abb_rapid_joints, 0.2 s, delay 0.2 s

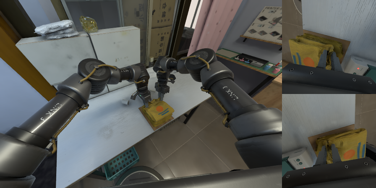R joints 97 7 -132 54 -68 39 22, 609 -208 99, -23 1 -97, -88 -42 21, 17. L joints 94 -15 -121 54 -57 33 100, 553 -86 98, -15 -18 -97, 90 38 -21, 15. Torso joints 703. Base. Camera 131 -8 651, 70 -7 -71, -9 -100 0
T_ROB_R: MoveAbsJ [96.6,6.8,-132.3,53.8,-68.1,39.4,22.4], vmax, fine, tool0;
T_ROB_R: g_MoveTo 16.6;
T_ROB_L: MoveAbsJ [94.4,-15.1,-121.0,54.0,-56.8,33.0,100.4], vmax, fine, tool0;
T_ROB_L: g_MoveTo 15.0;
Set_torso [703.0];
Set_base [0.0,0.0,0.0];

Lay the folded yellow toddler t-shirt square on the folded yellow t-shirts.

T_ROB_R: MoveAbsJ [96.8,7.9,-130.6,55.4,-66.9,36.7,23.6], vmax, fine, tool0;
T_ROB_R: g_MoveTo 28.6;
T_ROB_L: MoveAbsJ [94.8,-14.8,-120.9,55.1,-56.9,30.7,100.9], vmax, fine, tool0;
T_ROB_L: g_MoveTo 28.0;
